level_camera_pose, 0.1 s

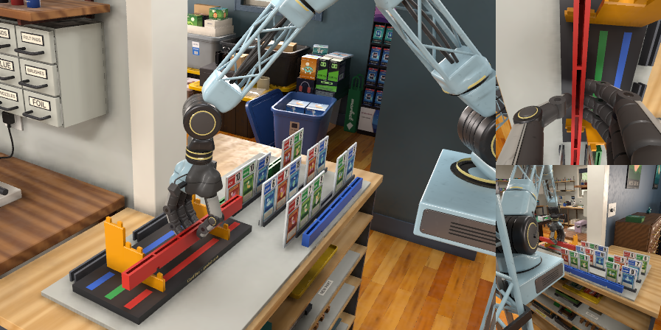R -92 630 1058, -4 100 2, -85 -5 52, 14, tips 0 -21 175, 30 16 178, 0 16 178, -30 16 177. Base. Camera 743, 2 40 92, 100 -5 0
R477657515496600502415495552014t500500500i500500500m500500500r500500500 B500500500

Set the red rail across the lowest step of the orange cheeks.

R477659515496600501415496552000t500526488i500483493m500483493r500484494
